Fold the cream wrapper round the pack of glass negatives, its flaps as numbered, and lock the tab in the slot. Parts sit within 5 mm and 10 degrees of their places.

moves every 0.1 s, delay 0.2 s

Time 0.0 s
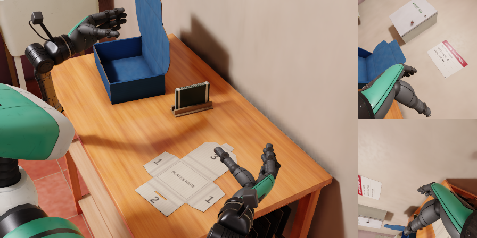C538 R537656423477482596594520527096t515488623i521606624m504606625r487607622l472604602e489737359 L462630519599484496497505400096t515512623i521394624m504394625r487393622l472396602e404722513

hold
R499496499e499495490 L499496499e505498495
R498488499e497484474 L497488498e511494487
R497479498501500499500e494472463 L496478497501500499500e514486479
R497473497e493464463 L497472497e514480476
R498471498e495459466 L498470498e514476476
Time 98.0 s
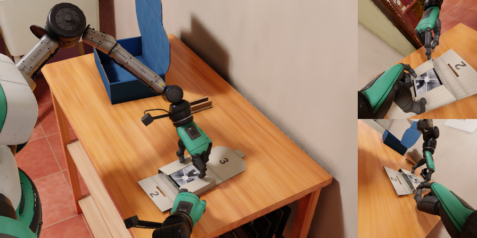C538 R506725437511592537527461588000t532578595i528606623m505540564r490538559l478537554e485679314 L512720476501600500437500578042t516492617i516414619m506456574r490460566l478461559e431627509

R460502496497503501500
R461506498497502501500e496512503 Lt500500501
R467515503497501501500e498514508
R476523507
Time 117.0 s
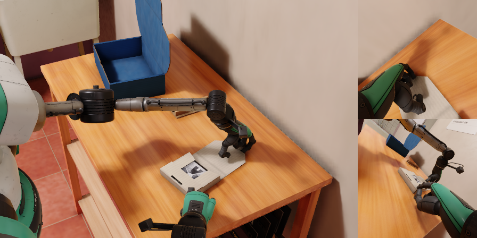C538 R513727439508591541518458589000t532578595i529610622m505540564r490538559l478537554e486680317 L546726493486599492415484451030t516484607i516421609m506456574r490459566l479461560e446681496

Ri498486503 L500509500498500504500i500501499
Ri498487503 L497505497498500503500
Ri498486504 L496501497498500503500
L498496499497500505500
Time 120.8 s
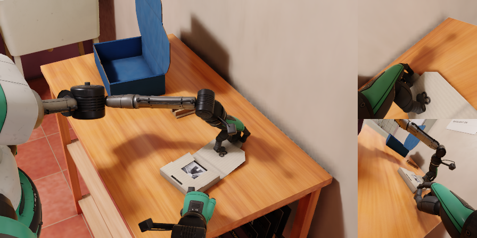C538 R513727439508591541518458589000t532578595i528610621m505540564r490538559l478537554e486680317 L543727501498600499414498450030t516483607i516421608m506456575r490459566l479461560e438683503

L493501493
L493501493i501506499
L494502493499500502500m500500501
L495503494497500505500i501507499
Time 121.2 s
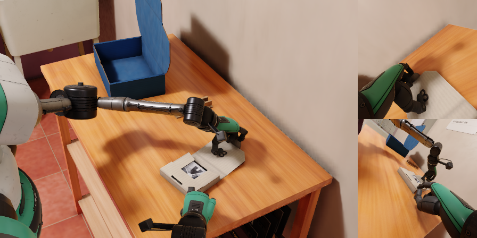C538 R513727439508591541518458589000t532578595i528610621m505540564r490538559l478537554e486680317 L542726500509599505414510450031t516483607i515418608m506457574r490459566l479461560e432685507

Ri498485504 L495505494495500509500
L496506494495500509500i501508498
Ri498486504 L496508495497501506500i501509498
L498508497498501504500
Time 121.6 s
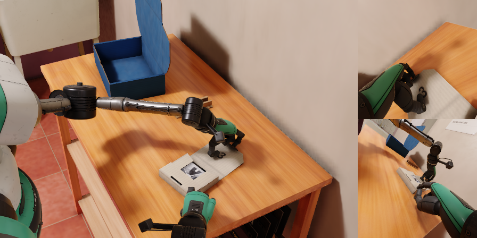C538 R513727439509591541518458589000t532578595i529609622m505540564r490538559l478537554e486680317 L539727498503600501414503449031t516483607i515419608m506457574r490459566l479461560e433685507

L500504500499500502500
Ri498486504 L501500501500500500500i500501500
Ri499487504 L503494503503500496500
L506485507503500494500i500499501
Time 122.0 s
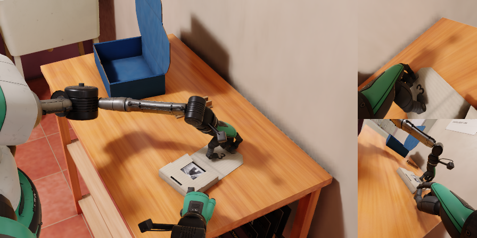C538 R513727439509591541518458589000t532578595i529609622m505540564r490538559l478537554e486680317 L538728496498600498413497450027t516483607i517426606m506457574r490459566l479461560e434685506

Ri498487504 L509479511i500498501
L509481516500501501500i499497501
L507490522497502506500i499496501e509486500
L502502524495504509500
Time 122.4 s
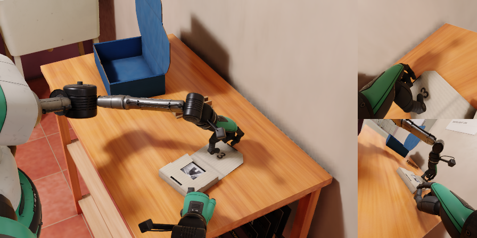C538 R513727439509591541518458589000t532578595i529609622m505540564r490538559l478537554e486680317 L539722499503600501414504450027t516483607i517426607m506457574r490459566l479461560e433684507

L496512520495505510500
L493518513496504508500
L494517506497503506500
L496513501498502504500
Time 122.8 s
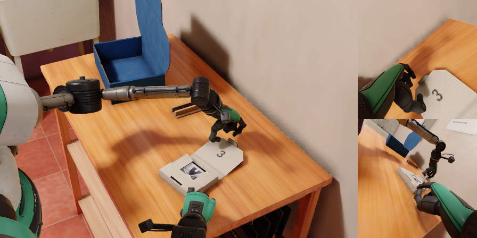C538 R513727439508591541518458589000t532578595i529610622m505540564r490538559l478537554e486680317 L539722507492600496411491455029t516483607i516423608m506457574r490459566l479461560e436680507

L499507499
L500503500
Lt499500500
hold
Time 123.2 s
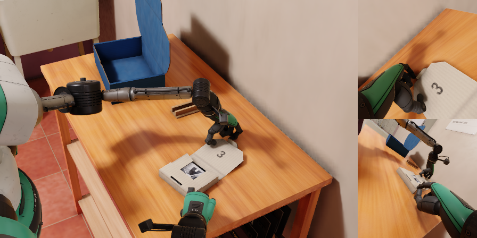C538 R513727439509591541518458589000t532578595i529610622m505540564r490538559l478537554e486680317 L537727508486599493411485458029t516484607i516423608m506457574r490459566l479461560e437681506

Ri498487503
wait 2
R500510498 L497502499499499501500
Ri498487504 L492503497499498502500
Ri498486504 L492503496499499504500
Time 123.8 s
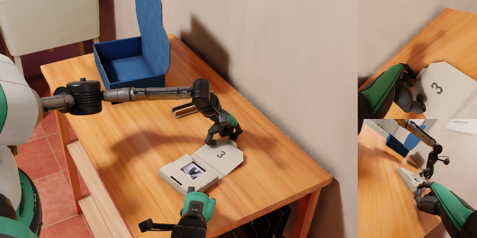C538 R513727439508591541518458589000t532578595i529609621m505540564r490538559l478537554e486680317 L537727508486599493411485458029t516483607i516423608m506457574r490459566l479461560e436681506

L495500496498500505500
L498494497497500506500
L500487498497500505500
L498478498498500504500
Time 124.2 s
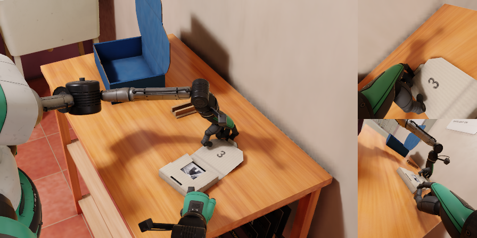C538 R513727439508591541518459589000t532578595i529609621m505540564r490538559l478537554e486680317 L534727506481598491412479457029t516483607i516423608m506457574r490459566l479461560e436681506

L494471495
Ri497486505 L489465490501500499500
L483464485502500496500
Ri497487505 L476465479502503495500e478493518
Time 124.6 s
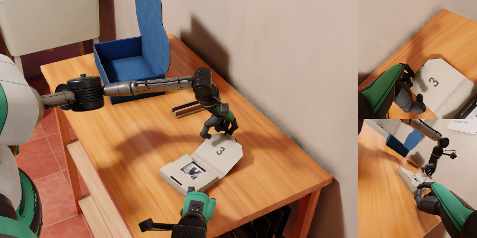C538 R513727439508591541518459589000t532578595i529609621m505540564r490538559l478537554e486680317 L532717504477597489413474458029t516483607i516422608m506457574r490459566l479461560e438678506

L469469475502506495500
R500510499i498488504 L465476472502508495500
L462485470502509494500i500502499
L462495470502510493500
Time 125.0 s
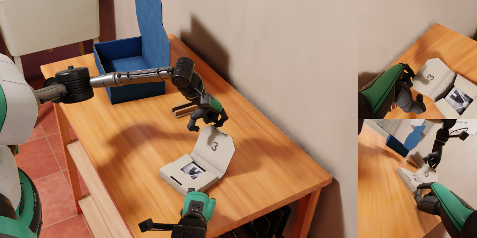C538 R513727439508591541518458589000t532578595i529610622m505540564r490538559l478537554e486680317 L521703495485599494409484461030t516483607i516421608m506457574r490459566l479461560e429675513

L462505470502510493500
Ri498488503 L464514471501510493500
L468520473501511494500
L476522476500514497500i500501501
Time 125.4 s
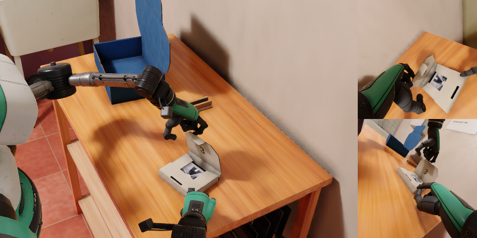C538 R513727439508591541518458589000t532578595i529610622m505540564r490538559l478537554e486680317 L505701483496600500404496473029t516483607i516423607m506457574r490459566l479461560e415676519

Ri498488503 L487523479499517500500
L500524484499517501500
L509525488499516500500
L514520491499513499500
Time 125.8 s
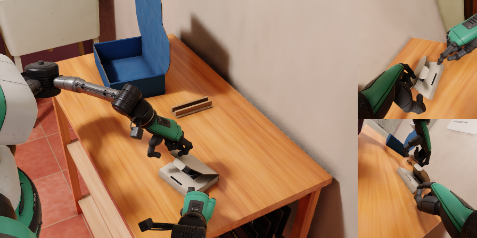C538 R513727439508591540518459589000t532578595i528609622m505540564r490538559l478537554e486680317 L497710473500600500400500494029t516483607i516423608m506457574r490459566l479461560e405677522

L514515492499510498500
L510508495500506497500i500499500
L505504498
hold
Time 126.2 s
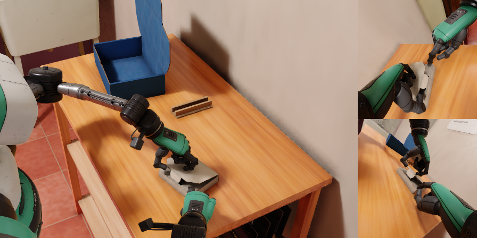C538 R513727439508591540518459589000t532578595i528609621m505540564r490538559l478537554e486680317 L502717469502600500401502511028t516484607i516424608m506457574r490459566l479461560e406680521

Li500499500
Ri499489503 L501501501t501500500i500499500
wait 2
L502501502
L504501503
Lt499499500
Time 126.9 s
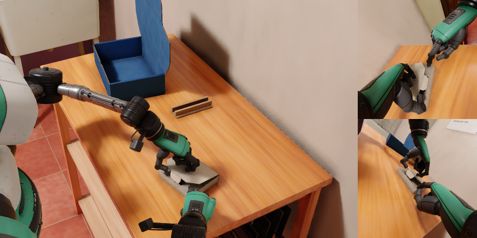C538 R513727439508591540518459589000t532578595i529610621m505540564r490538559l478537554e486680317 L502718469504600500401504512029t517484607i516423607m506457574r490459566l479461560e406681520

L503501502i500499501
hold
hold
hold
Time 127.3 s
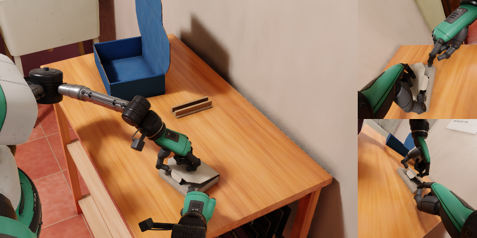C538 R513727439508591540518459589000t532578595i529610621m505540564r490538559l478537554e486680317 L503718469504600500401504512029t517484607i516422607m506457574r490459566l479461560e406681520

L502501501
Ri499488504 L503502502
L503504502t499500499
L502505502
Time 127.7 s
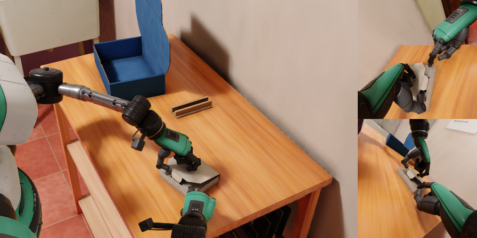C538 R513727439508591540518459589000t532578595i529610621m505540564r490538559l478537554e486680317 L503718470504600500401504512029t516483607i516422608m506457574r490459566l479461560e406681520

L502505501i499500500
L501504501
L501503501
hold
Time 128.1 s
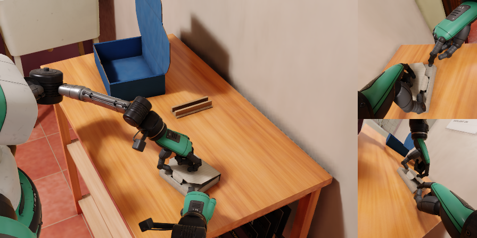C538 R513727439508591540518459589000t532578595i529610621m505540564r490538559l478537554e486680317 L504719470504600500401504512029t516483607i516422608m506457574r490459566l479461560e407681520

hold
hold
Ri498487504 L487501495500501502500e495494503
L476501490500501504500t499500500
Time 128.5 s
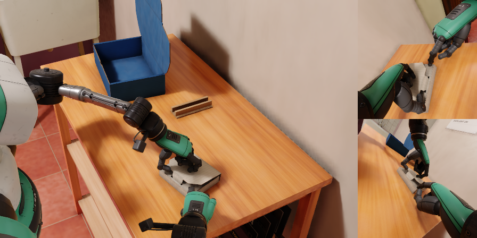C538 R513727439508591540518459589000t532578595i529610621m505540564r490538559l478537554e486680317 L504719470504600500401504512029t516483607i516422608m506457574r490459566l479461560e406681520

L480503491
L493505496t501501500
L500507499
L501507501
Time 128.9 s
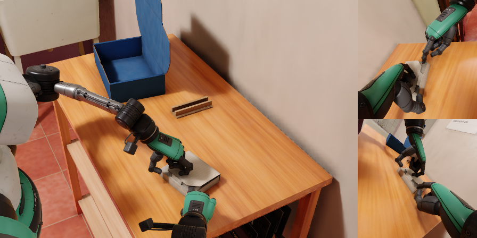C538 R513727439508591540518459589000t532578595i529610621m505540564r490538559l478537554e486680317 L497720467501600500401501512029t515483607i516422608m506457574r490459566l479461560e404679521

L501506501
L501507501
R500506498
R500503497
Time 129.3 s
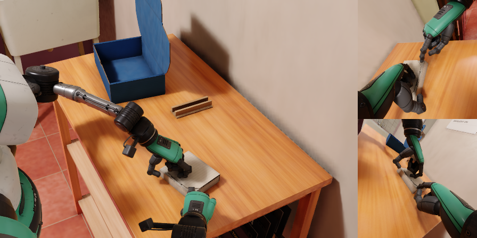C538 R513727439508591540518459589000t532578595i529610621m505540564r490538559l478537554e486680317 L497722467501600500401501513029t516484607i516423607m506457574r490459566l479461560e403680521

R502502495 L500506501
R504502492
R505500488
R504496487 L499504501
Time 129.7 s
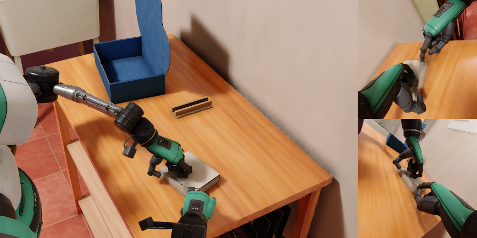C538 R513726439508592539518460590000t532578595i529608622m505540564r490538559l478537554e486679317 L497722467502600499401502513028t516484607i516424606m506457574r490459566l479461560e403680521

R503490487i501503499e498488489 L499498501i499498503
R501487488i501509498 L499491500
R500490492i501510497 L500490500i499497503
R499496496i501506498 Li500499500
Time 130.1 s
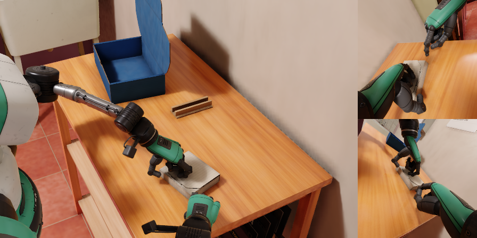C538 R515724433508592538518462590000t532578595i527599625m505540564r490538559l478537554e486676313 L497722467501600500401501513029t516484607i516424606m506457574r490459566l479461560e403680521

L500498500i500501499
R500500500
hold
hold
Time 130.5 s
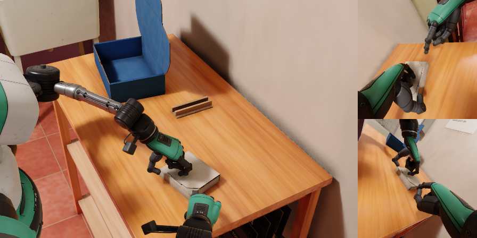C538 R515721431508592537518462591000t532578595i529609622m505540564r490538559l478537554e485674311 L497719467500600500401500513029t516484607i516422608m506457574r490459566l479461560e404679521

hold
hold
R499500500
R499500499
R499500499 L499499500
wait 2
L500500500
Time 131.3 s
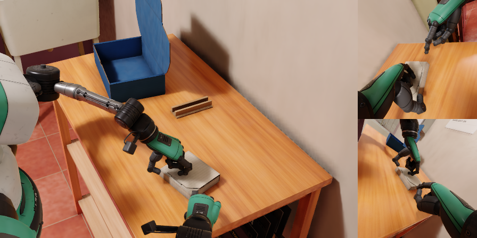C538 R515721431508592537518462591000t532578595i529609622m505540564r490538559l478537554e485674311 L497719467500600500401500513029t516484607i516423608m506457574r490459566l479461560e404679521

R503492497502499500500 L499491504500500499500t499505506i499495506
R509478491507497499500 L498476512500500497500t499509513i499489515
R513470488509496498500 L495466522499500494500t499513516i499485516
R511474489508496498500 L492466531498500490500t498517511i500484509
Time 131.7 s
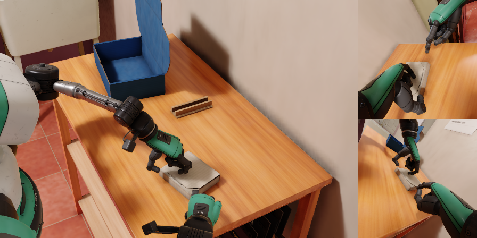C538 R516719430508592539517460590000t532578595i529609622m505540564r490538559l478537554e485673310 L497716468501600500401501513034t516487611i515419612m506457574r490459566l479461560e403678522

R506484493505497499500 L492473533498500490500t503517504i501488502
R503493498 L493480528499500492500t502512500i501490499
L496487518499500495500t500507499
R500500500
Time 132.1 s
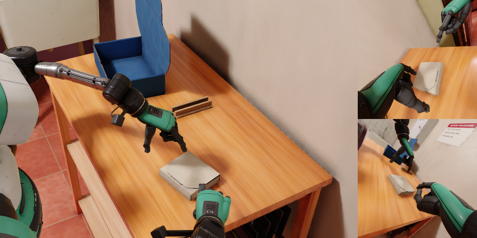C538 R520710427508587548512451586000t532578595i529609622m505540564r490538559l478537554e482673306 L494704480514599498402514513065t516507624i515399625m506457574r490459566l479461560e390667525

R500500499
L500500500t499501500
hold
hold
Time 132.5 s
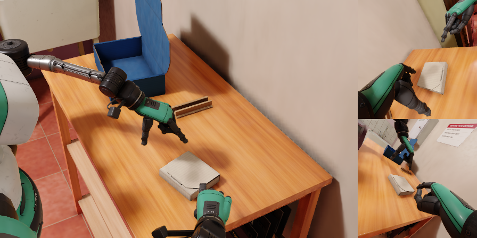C538 R520710427508587548512451586000t532578595i529609622m505540564r490538559l478537554e482673306 L494702483517598498402517513071t515512623i515395624m506457574r490459566l479461560e385661525

L500500500
hold
hold
hold
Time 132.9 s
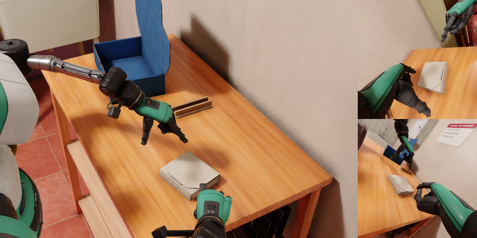C538 R520710427508587548512451586000t532578595i529609622m505540564r490538559l478537554e482673306 L494702483517599498402517513072t515512623i515395624m506457574r490459566l479461560e385661525

hold
hold
hold
hold
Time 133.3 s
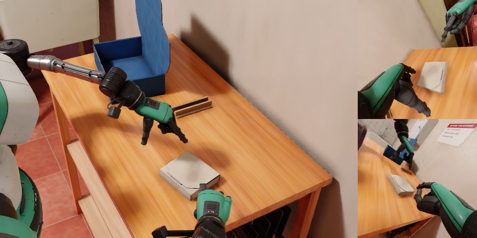C538 R520710427508587548512451586000t532578595i529609622m505540564r490538559l478537554e482673306 L494702483517599498402517512072t515512623i515395624m506457574r490459566l479461560e385661525

done
